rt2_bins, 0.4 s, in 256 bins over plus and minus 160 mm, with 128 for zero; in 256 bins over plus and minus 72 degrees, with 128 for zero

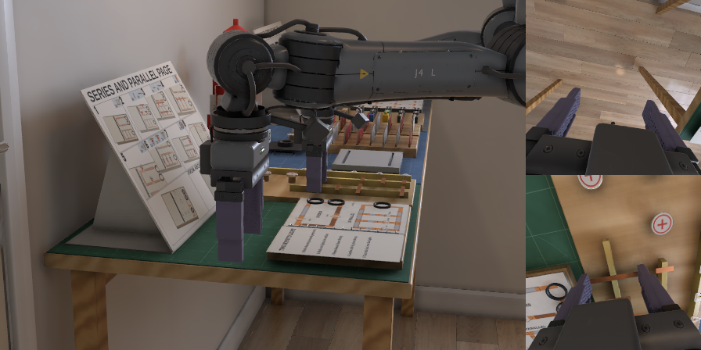R 433 -265 36, 0 0 -100, -1 -100 0, 70. L 429 419 146, 0 0 -100, 0 -100 0, 94. Base. Camera 214 1330 466, 20 -95 -25, -98 -20 0

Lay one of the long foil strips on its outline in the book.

0 128 138 140 128 128 128 72 128 128 128 128 128 128 0 128 128 128
